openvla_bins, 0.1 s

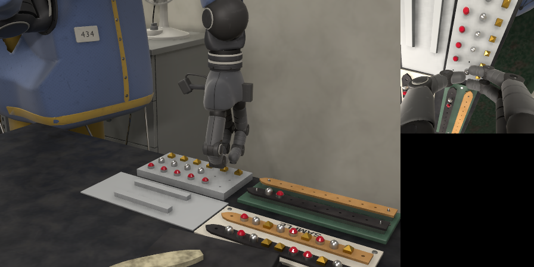R 45 54 918, 1 95 32, 37 -30 88, 2, tips 0 -15 159, 15 12 161, -15 8 159. Base. Camera 396, 0 -95 -32

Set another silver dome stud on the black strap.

139 131 119 127 133 131 1 128 128 128 128 128 128 128 128 128 128 128 128
